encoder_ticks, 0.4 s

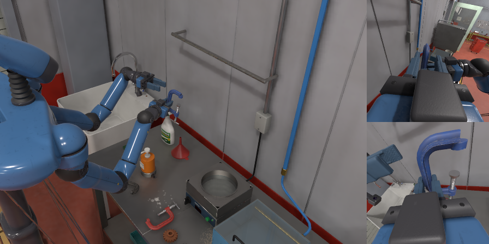R joints -27 32 99 -1 -50 13, 715 103 461, 89 43 -16, 40 -89 -20, 21. L joints 14 46 82 85 -87 -52, 701 147 541, 34 -94 -3, -94 -34 0, 40. Torso joints 761. Camera -171 -1164 1437, 50 64 -58, 79 -61 1
1741,2416,3169,2035,1478,2192,21,2213,2576,2976,3018,1063,1457,40,761

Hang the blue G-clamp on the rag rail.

1741,2414,3172,2034,1479,2190,1,2203,2578,2971,3015,1072,1457,40,762
